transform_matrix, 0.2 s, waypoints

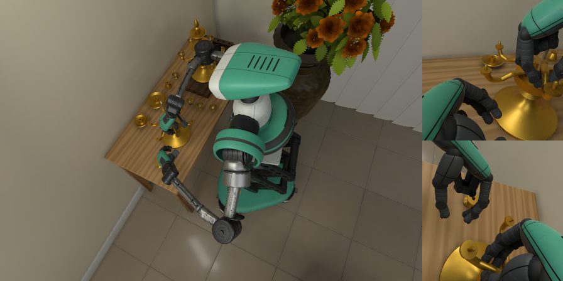R 425 69 887, -10 -24 -96, 71 66 -24, 5, tips 15 37 124, 24 57 126, 6 56 125, -10 43 56, -22 42 51. L 412 164 836, -12 -67 -73, -97 22 -4, 24, tips 14 -27 124, 24 -66 125, 7 -66 125, -10 -40 66, -22 -40 60. Base. Camera -24 602 2022, 20 -41 -89, -96 -27 -9
right matrix: -0.692 0.715 -0.103 0.425 0.714 0.656 -0.243 0.069 -0.106 -0.242 -0.965 0.887; gripper: 0.005; thumb: 0.015 0.037 0.124; index: 0.024 0.057 0.126; middle: 0.006 0.056 0.125; ring: -0.010 0.043 0.056; little: -0.022 0.042 0.051
left matrix: -0.192 -0.974 -0.119 0.412 -0.710 0.221 -0.669 0.164 0.678 -0.044 -0.734 0.836; gripper: 0.024; thumb: 0.014 -0.027 0.124; index: 0.024 -0.066 0.125; middle: 0.007 -0.066 0.125; ring: -0.010 -0.040 0.066; little: -0.022 -0.040 0.060
base: 0.000 0.000 0.000

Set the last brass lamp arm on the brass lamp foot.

right matrix: -0.685 0.721 -0.102 0.425 0.724 0.660 -0.200 0.068 -0.077 -0.211 -0.974 0.882; gripper: 0.000; thumb: 0.018 0.055 0.118; index: 0.022 0.047 0.122; middle: 0.006 0.048 0.121; ring: -0.010 0.043 0.055
left matrix: -0.192 -0.975 -0.117 0.412 -0.710 0.220 -0.669 0.164 0.677 -0.045 -0.734 0.836; index: 0.024 -0.067 0.125
